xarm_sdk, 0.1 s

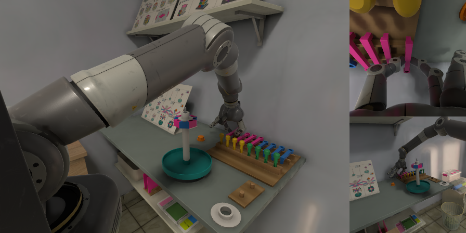R 639 -572 56, 31 -24 -92, 80 59 12, 7, tips 0 -17 175, 30 117 164, 0 14 177, -30 119 161. Base. Camera -177 -198 444, 94 -9 -33, -11 -99 -4
arm.set_servo_cartesian([638.6, -572.2, 56.5, 172.8, 21.9, 123.4])
arm.set_gripper_position(41)
arm.move_thumb(0.0, -16.8, 175.0)
arm.move_index(30.3, 116.9, 163.8)
arm.move_middle(0.0, 13.9, 176.9)
arm.move_ring(-30.3, 119.3, 161.5)
base.move(0.0, 0.0, 0.0)

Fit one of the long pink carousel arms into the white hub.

arm.set_servo_cartesian([638.4, -568.3, 77.5, 172.8, 22.0, 121.9])
arm.set_gripper_position(0)
arm.move_thumb(0.0, 7.4, 162.1)
arm.move_index(30.3, 110.3, 168.3)
arm.move_middle(0.0, -21.9, 156.0)
arm.move_ring(-30.3, 111.2, 167.5)
base.move(-0.1, 0.0, 0.0)
